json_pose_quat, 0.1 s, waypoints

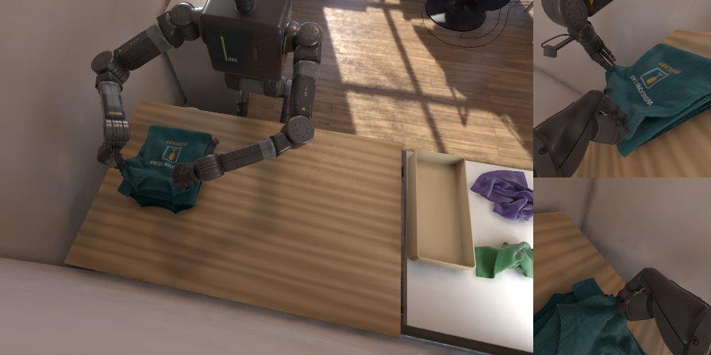R 531 -374 142, -3 9 -100, 32 -94 -9, 0, tips 15 37 125, 21 52 126, 5 52 126, -13 47 122, -28 49 109. L 522 -101 145, 0 -12 -99, -4 99 -12, 0, tips 16 -37 125, 22 -52 126, 5 -52 126, -12 -47 121, -27 -49 109. Base. Camera 840 287 1070, -39 -11 -92, -24 97 -1
{"right": {"position": [0.531, -0.374, 0.142], "rotation": [0.046, -0.985, -0.165, 0.007], "gripper": 0.000, "thumb": [0.015, 0.037, 0.125], "index": [0.021, 0.052, 0.126], "middle": [0.005, 0.052, 0.126], "ring": [-0.013, 0.047, 0.122], "little": [-0.028, 0.049, 0.109]}, "left": {"position": [0.522, -0.101, 0.145], "rotation": [0.001, 0.020, -0.998, 0.060], "gripper": 0.000, "thumb": [0.016, -0.037, 0.125], "index": [0.022, -0.052, 0.126], "middle": [0.005, -0.052, 0.126], "ring": [-0.012, -0.047, 0.121], "little": [-0.027, -0.049, 0.109]}, "base": [0.000, 0.000, 0.000]}

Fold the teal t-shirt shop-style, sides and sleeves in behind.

{"right": {"rotation": [0.046, -0.986, -0.163, 0.008], "thumb": [0.020, 0.077, 0.104], "index": [0.019, 0.030, 0.115], "middle": [0.005, 0.040, 0.120]}, "left": {"position": [0.521, -0.101, 0.145], "rotation": [0.001, 0.020, -0.998, 0.061], "thumb": [0.020, -0.076, 0.105], "index": [0.018, -0.029, 0.116], "middle": [0.005, -0.040, 0.120]}, "base": [-0.001, 0.000, 0.000]}
